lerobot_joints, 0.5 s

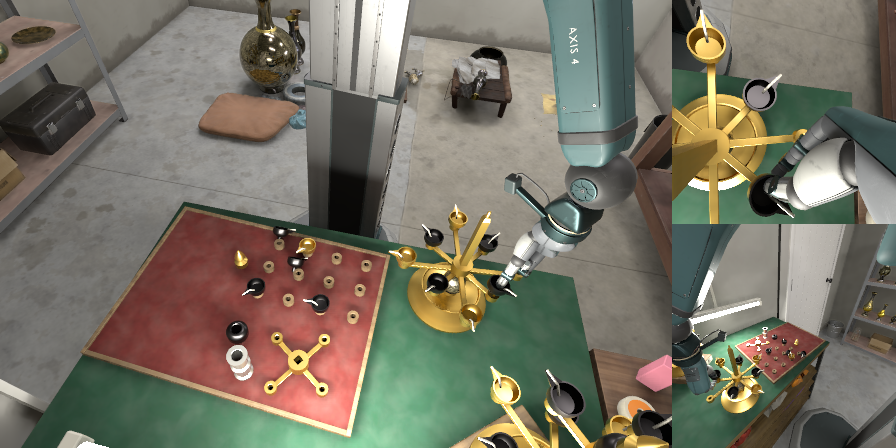R joints -54 92 54 35 -94, 415 431 141, 51 -32 -80, -68 42 -60, 0, tips 16 40 124, 16 56 125, 6 44 70. Torso joints 970. Base. Camera 844 251 700, -61 -19 -77, -33 94 3
{"j1.pos": -54.1, "j2.pos": 91.6, "j3.pos": 53.8, "j4.pos": 34.7, "j5.pos": -93.9, "grip.pos": 0, "thumb_x.pos": 16.1, "thumb_y.pos": 39.8, "thumb_z.pos": 124.3, "index_x.pos": 16.1, "index_y.pos": 55.9, "index_z.pos": 125.3, "middle_x.pos": 6.3, "middle_y.pos": 43.8, "middle_z.pos": 69.7, "t1.pos": 970.0, "forward.pos": 0.0, "left.pos": 0.0, "turn_left.pos": 0.0}

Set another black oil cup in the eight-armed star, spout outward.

{"j1.pos": -53.9, "j2.pos": 93.7, "j3.pos": 51.1, "j4.pos": 35.3, "j5.pos": -93.3, "grip.pos": 0, "thumb_x.pos": 17.0, "thumb_y.pos": 43.0, "thumb_z.pos": 123.4, "index_x.pos": 16.0, "index_y.pos": 52.3, "index_z.pos": 124.1, "middle_x.pos": 6.3, "middle_y.pos": 43.7, "middle_z.pos": 69.5, "t1.pos": 970.0, "forward.pos": 0.0, "left.pos": 0.0, "turn_left.pos": 0.0}
